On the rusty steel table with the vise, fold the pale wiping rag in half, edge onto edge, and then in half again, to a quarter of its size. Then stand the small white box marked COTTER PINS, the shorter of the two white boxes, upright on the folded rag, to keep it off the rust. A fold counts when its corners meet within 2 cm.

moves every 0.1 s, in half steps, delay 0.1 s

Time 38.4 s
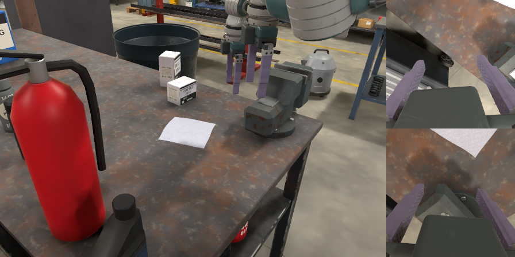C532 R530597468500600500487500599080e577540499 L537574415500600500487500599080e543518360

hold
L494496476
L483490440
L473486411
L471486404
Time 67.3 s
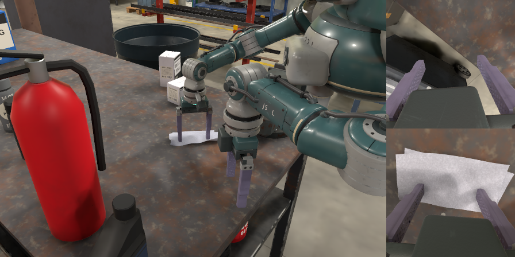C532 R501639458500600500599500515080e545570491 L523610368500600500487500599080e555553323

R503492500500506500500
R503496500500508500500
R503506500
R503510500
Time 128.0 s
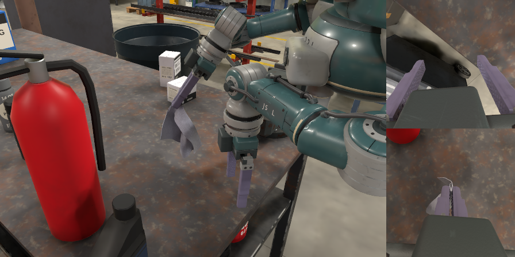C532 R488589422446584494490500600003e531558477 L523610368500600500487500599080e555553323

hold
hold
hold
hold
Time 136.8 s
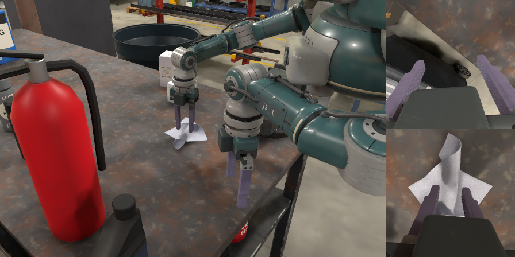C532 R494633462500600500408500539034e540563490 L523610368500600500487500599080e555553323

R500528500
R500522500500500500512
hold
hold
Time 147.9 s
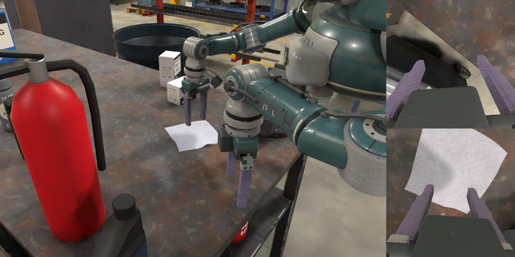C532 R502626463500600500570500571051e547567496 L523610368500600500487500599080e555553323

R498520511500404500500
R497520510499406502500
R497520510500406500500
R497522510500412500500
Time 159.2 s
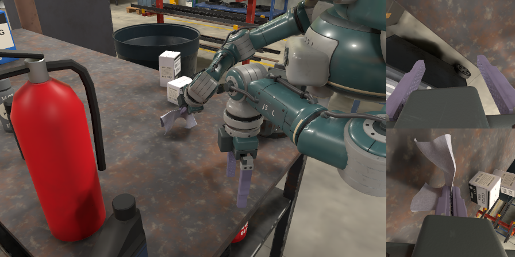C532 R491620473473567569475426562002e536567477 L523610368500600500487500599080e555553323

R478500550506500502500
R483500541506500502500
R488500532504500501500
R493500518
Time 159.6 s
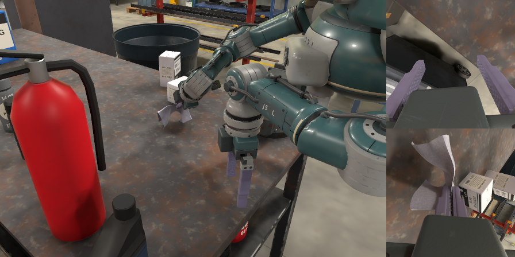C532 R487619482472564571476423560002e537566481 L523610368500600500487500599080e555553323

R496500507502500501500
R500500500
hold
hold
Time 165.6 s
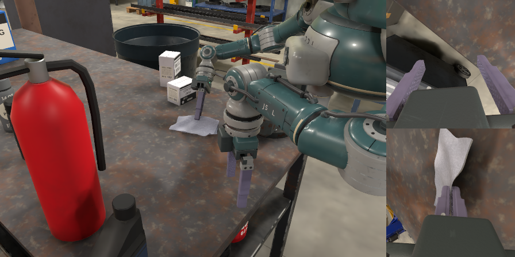C532 R504634481482574436523567571002e566570507 L523610368500600500487500599080e555553323

R506510518489502507500
hold
R502500501
hold
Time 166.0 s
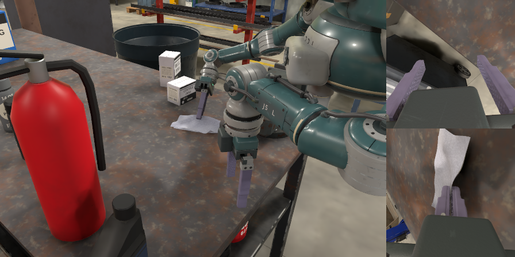C532 R505635485478569431521573565002e565572505 L523610368500600500487500599080e555553323

hold
R500500500503496500500
R502500501503492500500
R502500504506486500500
R502500504508482499500
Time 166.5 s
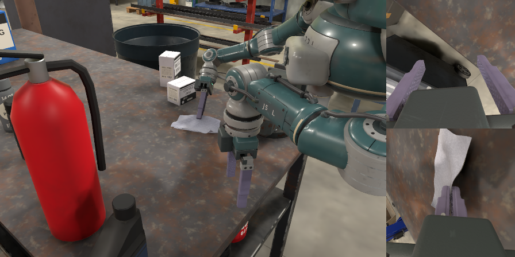C532 R506635485480570431519572567002e564572505 L523610368500600500487500599080e555553323

R503500503510480498500
R503500503510480498500
R502502504510482498500
R502502504510482498500
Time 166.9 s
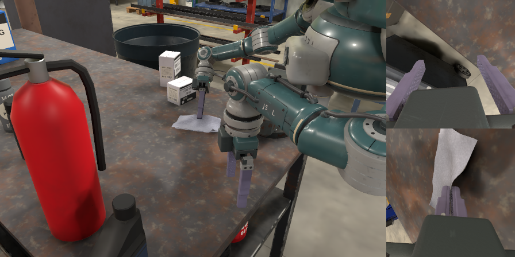C532 R506635486490574434511567573002e559571503 L523610368500600500487500599080e555553323

R502500504508484499500
R502500504506488500500
R503500503504492498500
R500500500
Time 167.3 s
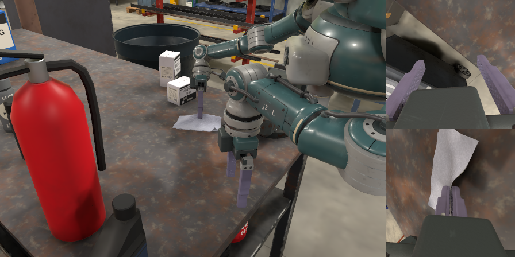C532 R507635486497577437504564577002e555569501 L523610368500600500487500599080e555553323

hold
hold
hold
R502504504
R501508508
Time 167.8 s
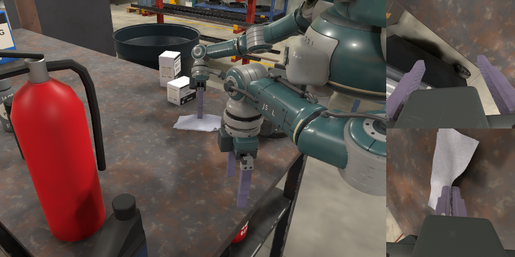C532 R506635486498578437504563578002e554569501 L523610368500600500487500599080e555553323

R501508511
R499508510
hold
hold
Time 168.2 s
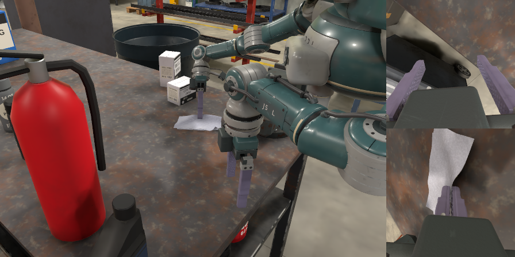C532 R507637488498578437504563577002e552568499 L523610368500600500487500599080e555553323

R499500502
hold
hold
hold
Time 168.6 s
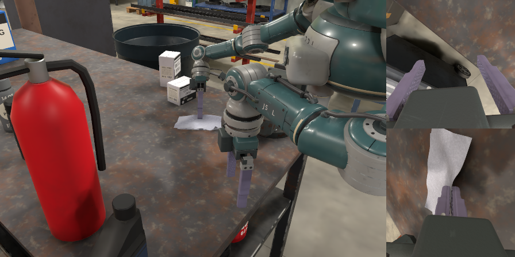C532 R507637489498578437504563578002e550568498 L523610368500600500487500599080e555553323

R500500500500500500510
R500500500500500500505
R500498500500500500510
R500496500
R500496500502500501508
hold
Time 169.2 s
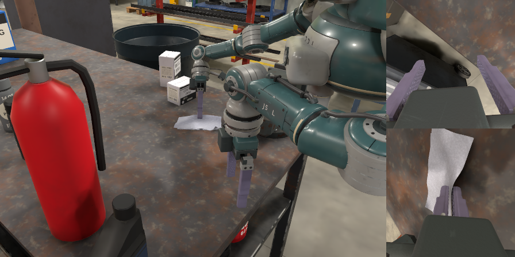C532 R507637489498578437504563578005e551568499 L523610368500600500487500599080e555553323

hold
hold
hold
hold
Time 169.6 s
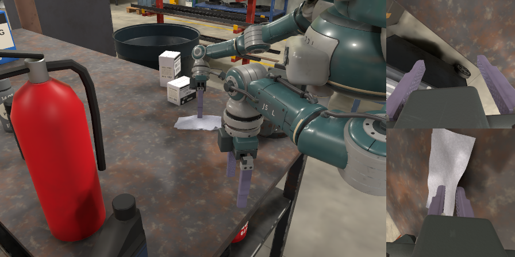C532 R506636488497578437503563578017e552568500 L523610368500600500487500599080e555553323

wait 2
R502496507506500500500
R501490517517500499503
R502480525527500499506
R502476528534502500500
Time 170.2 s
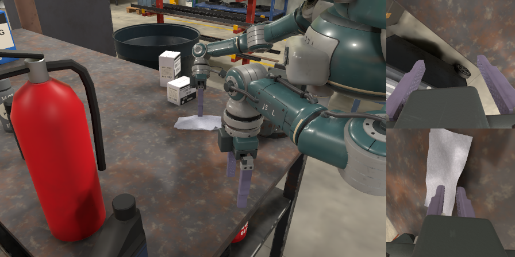C532 R507635490498582443504557582018e555568502 L523610368500600500487500599080e555553323

R509472523538502498513e542464546
R515472513539502497500e536456541
R523470498538504496515
R526472488537504497500
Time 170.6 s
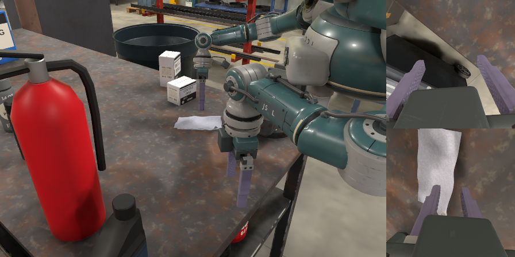C532 R509630494498594466505534594035e563562510 L523610368500600500487500599080e555553323

R534476479537506497504
R540484471537508497500
R543492468531508498500
R535496472525508498500
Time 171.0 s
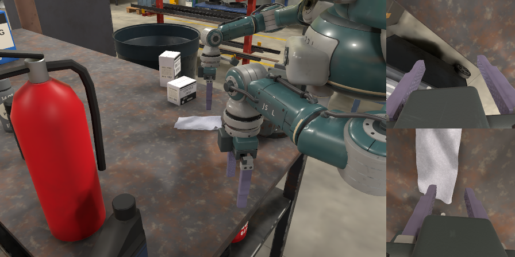C532 R516626490499600493511507599042e567555515 L523610368500600500487500599080e555553323

R523498480515506497500
hold
R504500495
R500500500500500500500
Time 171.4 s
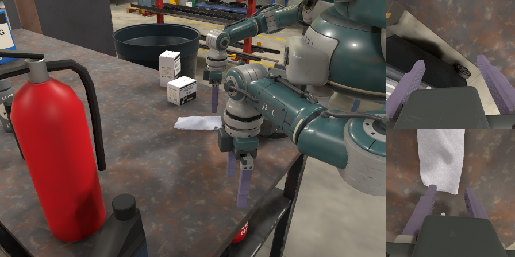C532 R519626487500600500513500599042e567556514 L523610368500600500487500599080e555553323

hold
R500500500
R502502501500498500504
R505510504498498496500
R506522508498496490507
R511536512499494486500
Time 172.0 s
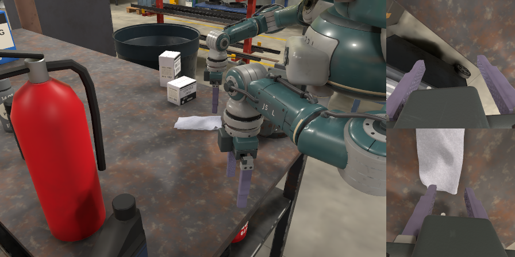C532 R520627488501600500513500599042e567556514 L523610368500600500487500599080e555553323

R512544513500492484500
R511544509499494489500
R506536505500496494500
R503528503
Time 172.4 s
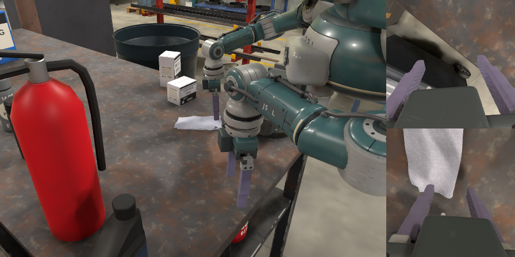C532 R522635490510599499508500600049e565561512 L523610368500600500487500599080e555553323

R500520503
R500512500
hold
hold
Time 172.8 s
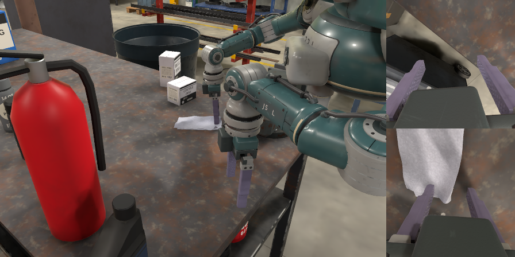C532 R522638490511599499508500600049e565563511 L523610368500600500487500599080e555553323

R500500500500500500495
hold
R500500500500500500495
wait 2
R500500500500500500495
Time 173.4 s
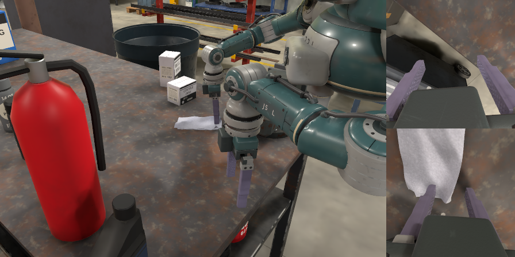C532 R522638490510599499508500600044e565563511 L523610368500600500487500599080e555553323

hold
hold
R499500502500500500495
hold
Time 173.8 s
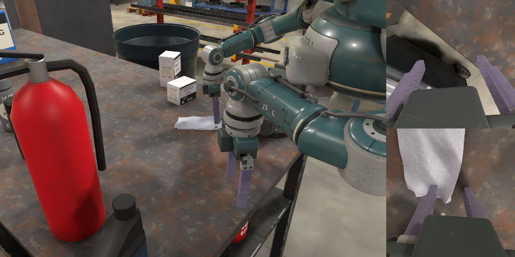C532 R522638490510599499508500600036e565563511 L523610368500600500487500599080e555553323

R500500500500500500495
hold
R500500500500500500495
hold
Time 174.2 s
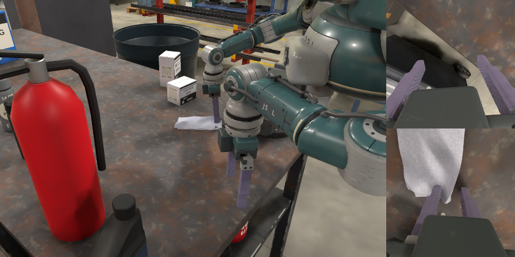C532 R522638490510599499508500600026e565563511 L523610368500600500487500599080e555553323

R500500500500500500495
hold
R500500500500500500495
hold
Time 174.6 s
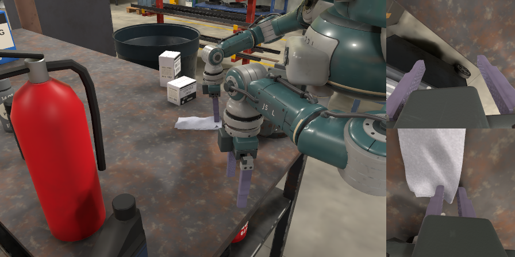C532 R522638490510599499508500600016e565563511 L523610368500600500487500599080e555553323

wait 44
R500500500500500500495
hold
hold
hold
hold
R500500500500500500497
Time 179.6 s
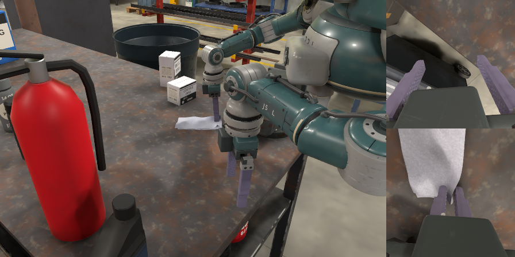C532 R522638490510599499508500600009e565563511 L523610368500600500487500599080e555553323

hold
R500500500500500500497
hold
hold
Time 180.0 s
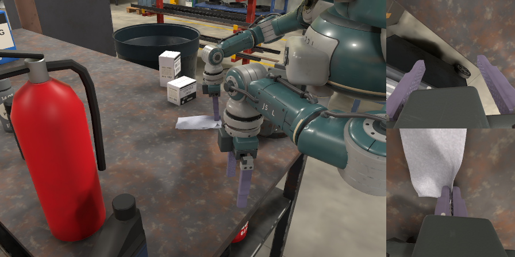C532 R522638490510599499508500600003e565563511 L523610368500600500487500599080e555553323

R500500500500500500504
hold
hold
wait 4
R502500501494500500490
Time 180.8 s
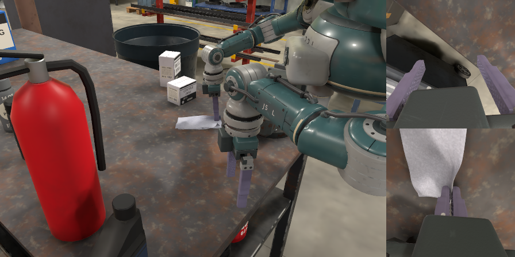C532 R522638490510599499508500600003e565563511 L523610368500600500487500599080e555553323

R502500504487500500500
R502498507479500500500
R499498507472498502500
R501498508469498502500
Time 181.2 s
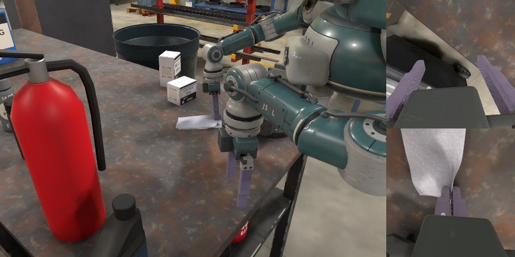C532 R522638491510599490508510599003e566562512 L523610368500600500487500599080e555553323

R499496510469498502500
R499496510469500502500
R499496510466498503500
R501498508465498501500
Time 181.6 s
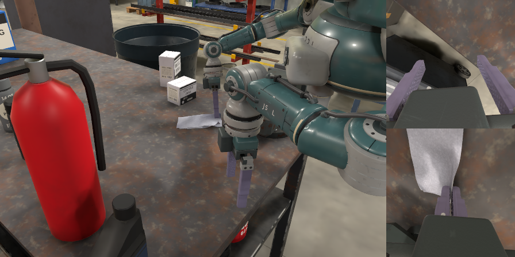C532 R522637493509595469506530595003e568560513 L523610368500600500487500599080e555553323

R501498508465498501500
R499500510466498503500
R499498510466498503500
R499500507472498502500
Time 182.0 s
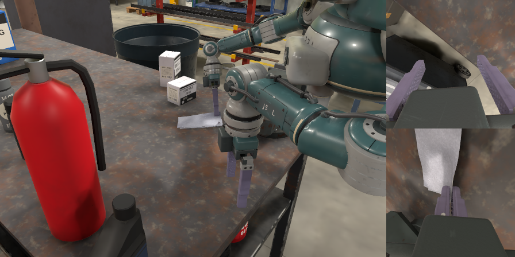C532 R522637495508585448505552585003e567564511 L523610368500600500487500599080e555553323

R499498504477498502500
R502500501
R502500501496500499500
hold
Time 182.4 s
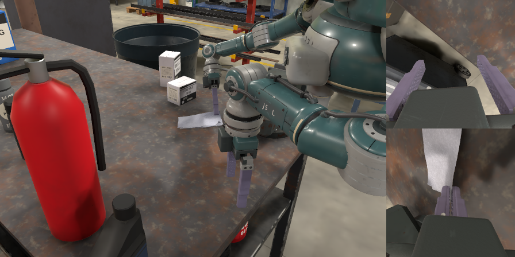C532 R522637495508577437503563578003e560567506 L523610368500600500487500599080e555553323

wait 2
R500500500500500500510
R500500500500500500504
R500498500500500500510
R500496497
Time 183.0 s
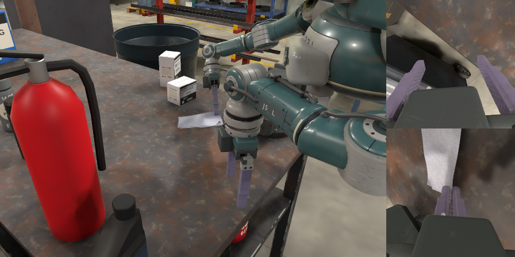C532 R522637495508577437504563578006e560567506 L523610368500600500487500599080e555553323

R500498500500500500506
R500498500
hold
R500500500
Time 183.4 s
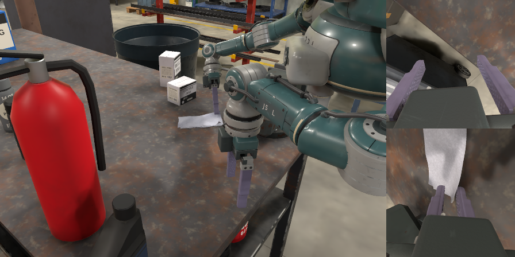C532 R522636495508577437504563577018e560567506 L523610368500600500487500599080e555553323

hold
hold
R500496506507500501500
R500488516518498500500
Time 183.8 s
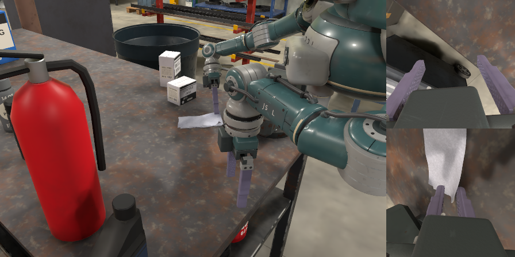C532 R522636495508577437504563577018e561567506 L523610368500600500487500599080e555553323

R498480524528492501500
R495474525534486503500
R494474516537476506500
R495476503539464510500
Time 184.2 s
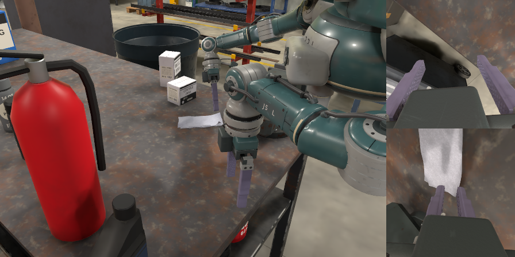C532 R522633499510586451499550587018e565562511 L523610368500600500487500599080e555553323

R489480491536452513500
R487484484534446516500
R485488477530442518500
R487492473524440518500
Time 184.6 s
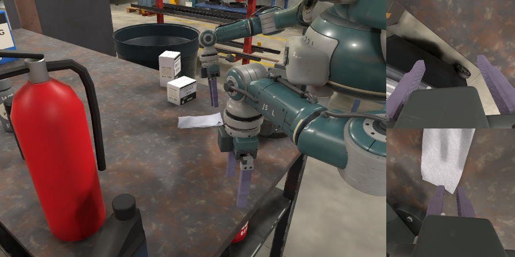C532 R520629498513597477471526592018e566557514 L523610368500600500487500599080e555553323

R485498469518438518500
R483506464514436517500
R486508464510442516500
R488508468507452514500
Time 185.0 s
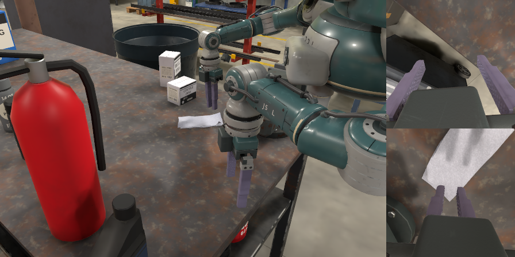C532 R517628492506600496434507574018e565558513 L523610368500600500487500599080e555553323

R493506481503468508500
hold
hold
hold
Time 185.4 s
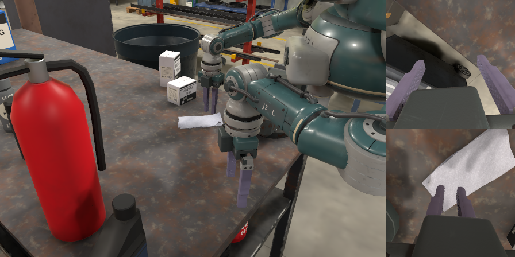C532 R515630488500600500418500557018e564559512 L523610368500600500487500599080e555553323

R501522498
R504542498
R504548498
R501536498502500501514
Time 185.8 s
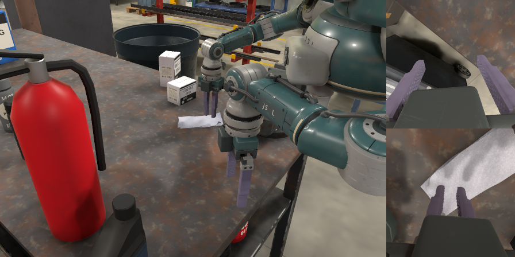C532 R516635488501600500418501557018e564561511 L523610368500600500487500599080e555553323

R500522500
hold
hold
hold
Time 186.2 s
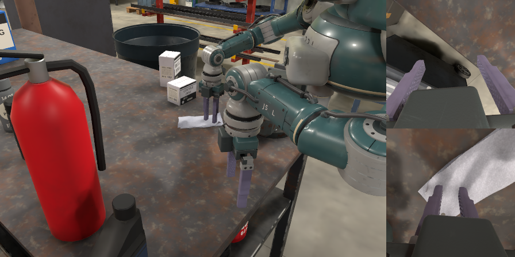C532 R516638488500600500418500557029e564564510 L523610368500600500487500599080e555553323

hold
R500500500500500500514
hold
hold
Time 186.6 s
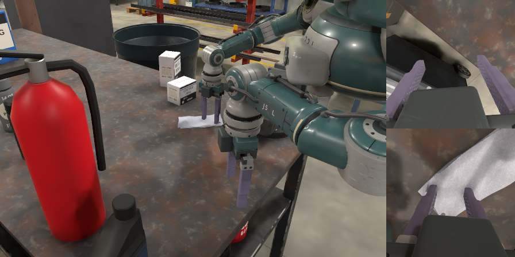C532 R516638488500600500418500557045e564563510 L523610368500600500487500599080e555553323

hold
R500498500500500500514
hold
hold
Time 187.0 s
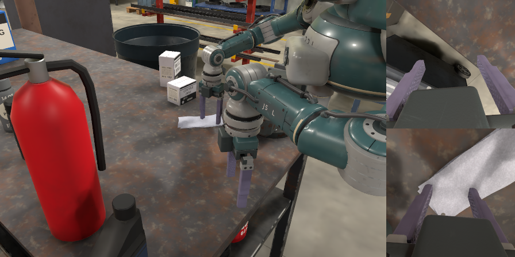C532 R516638488500600500418500557060e564563510 L523610368500600500487500599080e555553323

hold
R498500499500500500514
hold
R500502500
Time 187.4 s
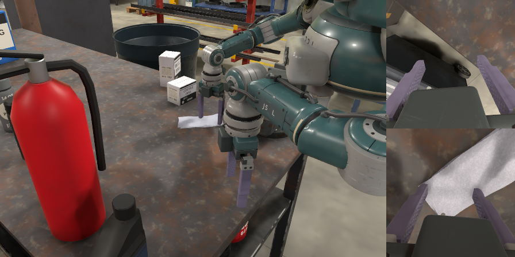C532 R516638488500600500418500557073e564563510 L523610368500600500487500599080e555553323

hold
R502500501500500500506
R501500498
hold
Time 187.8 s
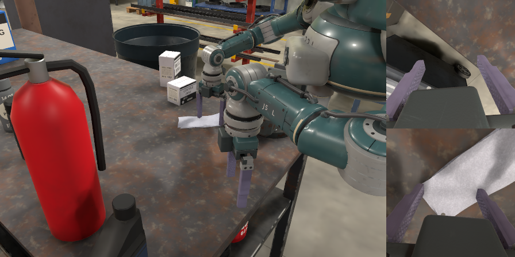C532 R516638488500600500418500557080e564563510 L523610368500600500487500599080e555553323

R503500497
R503500497
R501502498
R500504500
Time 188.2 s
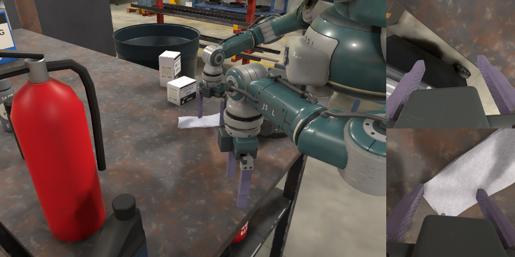C532 R516638487500600500418500557080e565563510 L523610368500600500487500599080e555553323

hold
hold
hold
R500492500500498500500
R497482500500494500500
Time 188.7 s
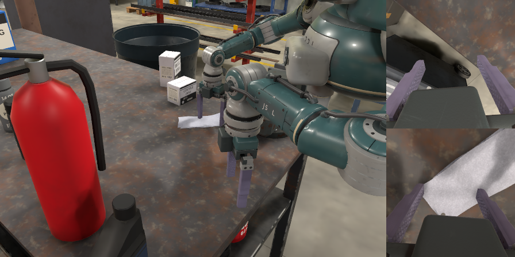C532 R516639487500600500418500557080e565564510 L523610368500600500487500599080e555553323

R489466504500478500500
R481456507500460500500
R474458509500444500500
R469466508500436500500
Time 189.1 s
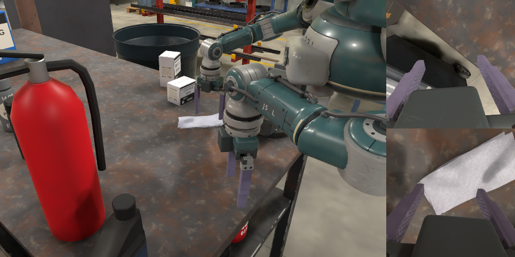C532 R514632488500600500409500541080e564561511 L523610368500600500487500599080e555553323

R468478507498434499500
R471488507500436500500
R475496508500446500500
R480500504500460500500
